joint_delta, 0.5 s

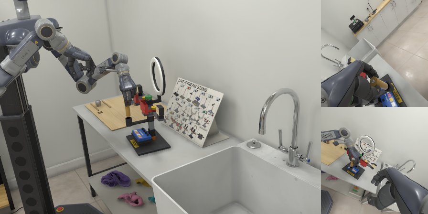R joints 94 82 -51 110 109 -93 -1, 348 -331 494, -7 16 -98, 91 42 0, 35, tips 15 22 124, 23 71 126, 7 72 126, -10 41 66, -21 39 60. L joints -10 34 -16 85 34 -89 -37, 482 -48 254, 0 0 -100, -33 94 -1, 19, tips 15 -29 124, 23 -63 125, 6 -62 125, -10 -42 56, -22 -42 51. Torso joints 742. Base. Camera 678 -1646 828, -1 93 -36, 100 -1 -8

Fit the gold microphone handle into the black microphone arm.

R500500500500500500500501t500500500i500500500m500500500r500500499l500500500 L498491498492497516494485t501487496i499506498m500507497r500500500l501500501
